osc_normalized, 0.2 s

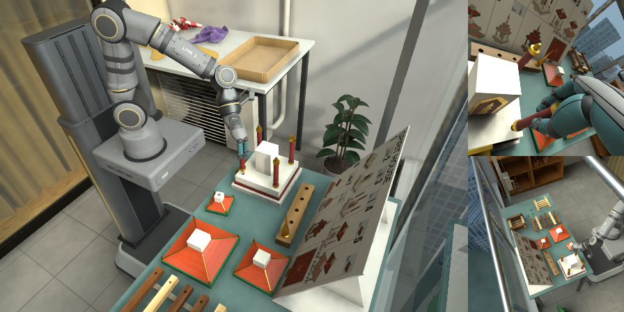R 414 63 135, 0 0 -100, 71 -70 0, 8, tips 13 28 104, 17 50 105, 3 48 106. Camera 784 -498 708, -44 62 -66, 85 52 -8

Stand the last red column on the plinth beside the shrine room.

[0.003, 0.001, -0.006, -0.008, 0.001, 0.000, 1.00, -0.007, -0.003, 0.001, 0.000, 0.000, 0.000, 0.000, 0.000, 0.000]
